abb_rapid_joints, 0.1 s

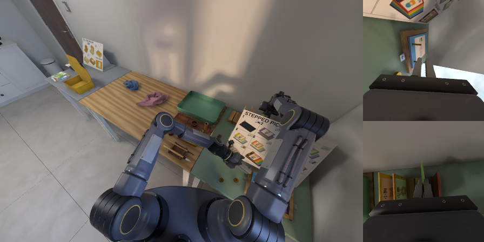R joints 21 54 -11 50 -13 37 7, 681 -538 902, 45 -25 -86, -49 -87 0, 3. L joints -15 91 38 79 25 29 -32, 287 -335 845, -46 -82 -35, -25 -26 93, 10. Torso joints 509. Base. Head 4 50. Camera 51 3 1518, 64 5 -77, 7 -100 0
T_ROB_R: MoveAbsJ [21.1,53.9,-11.4,49.8,-13.4,36.8,7.4], vmax, fine, tool0;
T_ROB_R: g_MoveTo 3.1;
T_ROB_L: MoveAbsJ [-15.0,91.2,38.4,79.3,25.2,28.7,-32.4], vmax, fine, tool0;
T_ROB_L: g_MoveTo 9.9;
Set_torso [508.8];
Set_base [0.0,0.0,0.0];
Set_head [4.1,50.0];

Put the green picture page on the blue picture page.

T_ROB_R: MoveAbsJ [19.5,49.9,-11.5,48.6,-13.4,42.3,6.9], vmax, fine, tool0;
T_ROB_R: g_MoveTo 0.2;
T_ROB_L: MoveAbsJ [-11.4,90.6,40.9,80.7,22.4,29.7,-38.9], vmax, fine, tool0;
T_ROB_L: g_MoveTo 20.0;
Set_base [0.1,0.2,0.0];
